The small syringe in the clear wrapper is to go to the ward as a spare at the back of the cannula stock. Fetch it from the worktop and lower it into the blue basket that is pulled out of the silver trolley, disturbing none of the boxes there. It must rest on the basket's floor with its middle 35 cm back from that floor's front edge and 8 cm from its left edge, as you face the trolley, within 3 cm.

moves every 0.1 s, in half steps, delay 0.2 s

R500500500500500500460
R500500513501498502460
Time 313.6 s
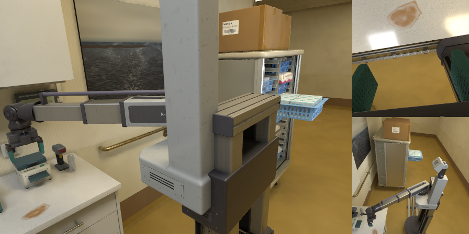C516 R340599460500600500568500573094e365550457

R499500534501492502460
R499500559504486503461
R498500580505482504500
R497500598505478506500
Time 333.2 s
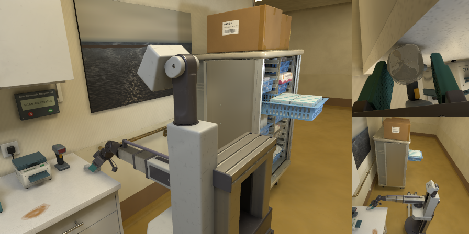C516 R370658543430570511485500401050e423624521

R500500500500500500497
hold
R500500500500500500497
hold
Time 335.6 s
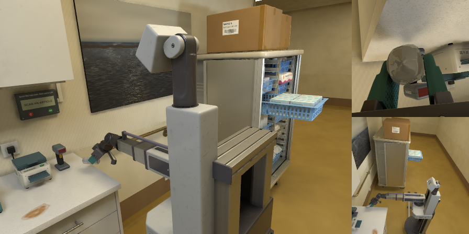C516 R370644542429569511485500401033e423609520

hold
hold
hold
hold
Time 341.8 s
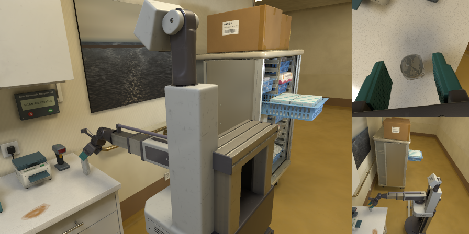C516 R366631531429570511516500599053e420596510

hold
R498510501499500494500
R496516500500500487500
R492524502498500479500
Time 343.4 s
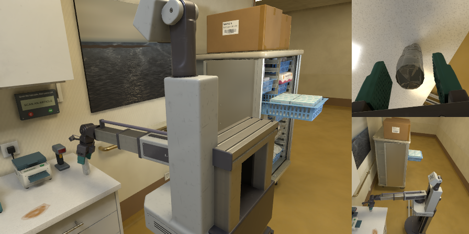C516 R364641531474596504515500599053e397594515

R500500500500502500497
hold
R500500500500500500500
R500500500500500500497
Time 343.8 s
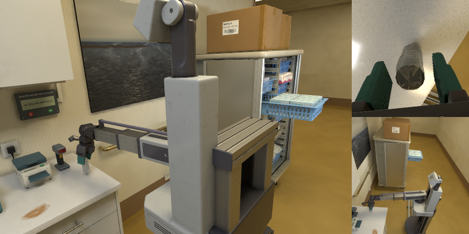C516 R364641531474597504516500599050e397594515

hold
R500500500500500500497
hold
R500500500500500500497
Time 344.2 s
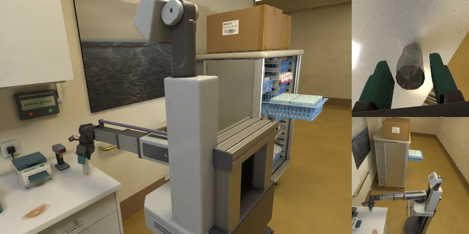C516 R364641531474597504516500599044e397594515

hold
R500500500500500500497
hold
R500500500500500500497
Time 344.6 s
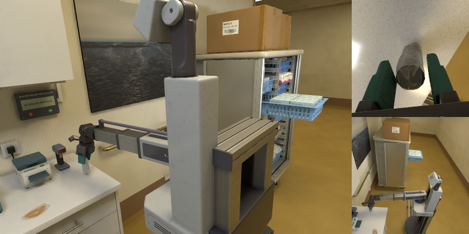C516 R364641531474597504516500599038e397594515

hold
R500500500500500500497
hold
R500500500500500500497
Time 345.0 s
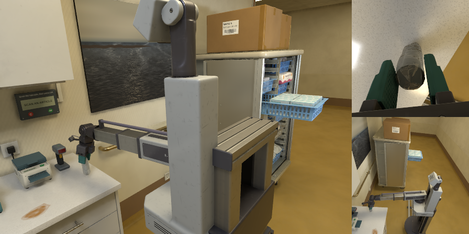C516 R364641531474597504516500599034e397594515

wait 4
R500498500
R500490500e499490503
R500480500e499480503
R500470500e499470503
R500460500e501460502
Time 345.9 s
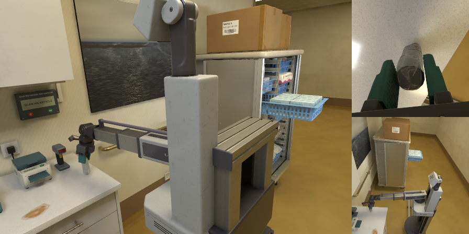C516 R364640531474597504516500599033e397593515

R500450500e501454502
R500440500e503450501
R500436500e504450500
R500436500e504450500
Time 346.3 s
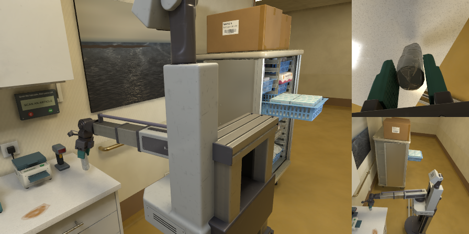C516 R364631531474596504516500599033e397584515

R500438500e501450502
R500436500e501450502
R500438500e501450502
R500438500e501450502
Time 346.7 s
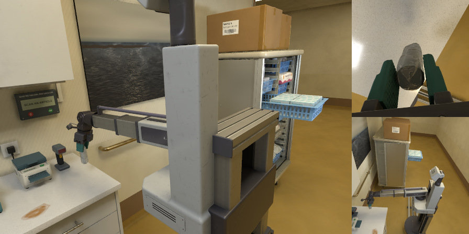C516 R364621531473596504516500599033e398574515

R500438500e500450500
R500438500e500450500
R500438500e500450500
R500440500e500450500
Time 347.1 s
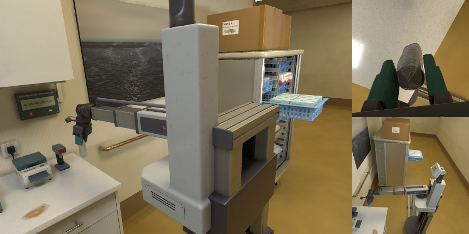C516 R364611531473596505516500599033e398564515

R500438500e501450502
R500438500e500450500
R500438500e501450502
R500438500e500450500
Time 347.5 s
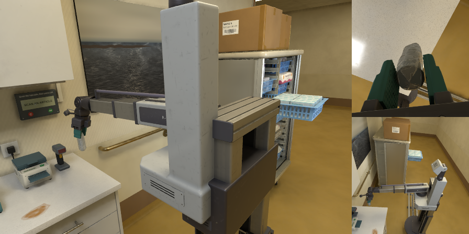C516 R364601531473596505516500599033e397554515

R500440500e500450500
R500440500e500450500
R500440500e500450500
R500440500e500450500
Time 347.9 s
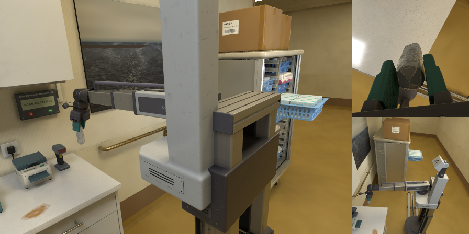C516 R364591531473596504516500599033e397544515

R500444500e498450501
R500454500e496452502
R500466500e496466502
R500482500e498482501
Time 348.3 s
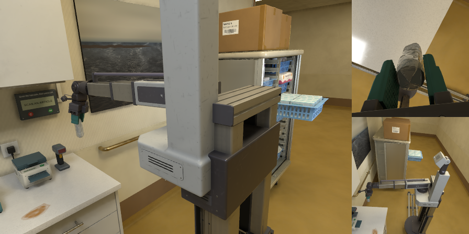C516 R364581531474597504516500599033e397534515

hold
hold
hold
R520500503499498503500
R539498507500496504500
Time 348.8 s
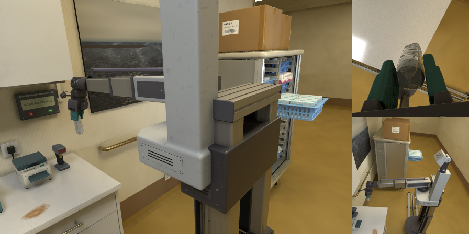C516 R364579531474597504516500599033e397532515

R565496512499494507500
R579496513500494509500
R597494518501492511500
R606494518502492513500
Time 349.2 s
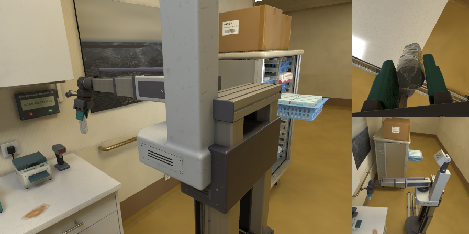C516 R374579533470595503512501599033e409532516

R611494519502490513500
R611494519501490511500
R610492518499492512500
R612490517499492512500
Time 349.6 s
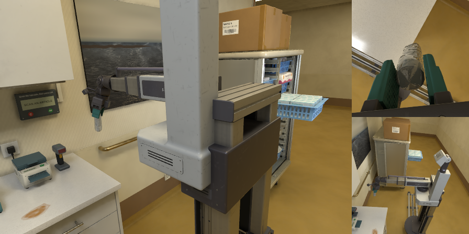C516 R395577536462593502506500600033e432532518

R612490517500492513500
R612492517502490513500
R611492515501492511500
R611492515499492512500
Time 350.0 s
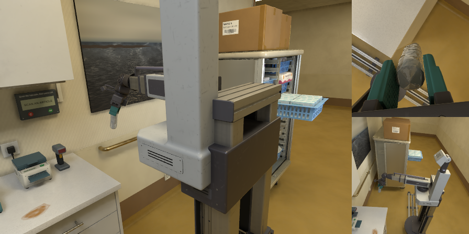C516 R417575539454589500500500600033e454532519

R611490515499492512500
R608490514499490512500
R600490511500492509500
R589492511499492507500
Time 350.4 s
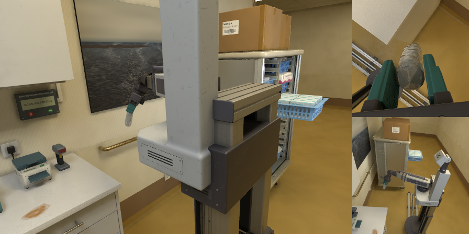C516 R438573541447585497494500600033e475532521

R586492510499494507500
R593492511498492510500
R605490511498492510500
R612490512497492511500
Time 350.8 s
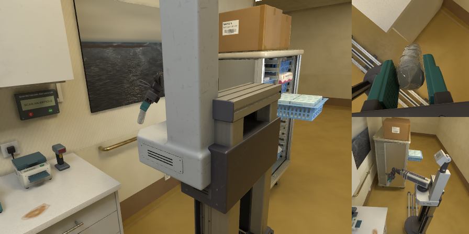C516 R456572543442581494489500599033e491532522

R612488512497492511500
R609488511497492511500
R604488510498492510500
R590490510497492508500
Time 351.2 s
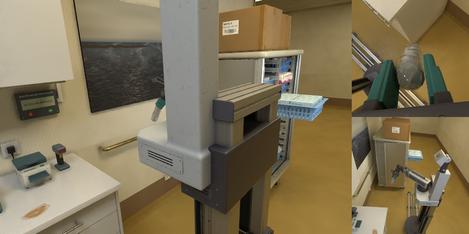C516 R478569545436576489484500599033e511532525

R573492507498494505500
R555494506497494504500
R536496504499496503500
R518498504
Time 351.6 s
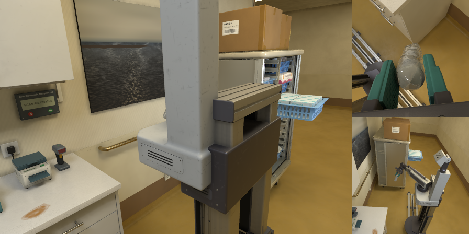C516 R493567546432572486480500598033e524532528

hold
hold
R500500500
hold
hold
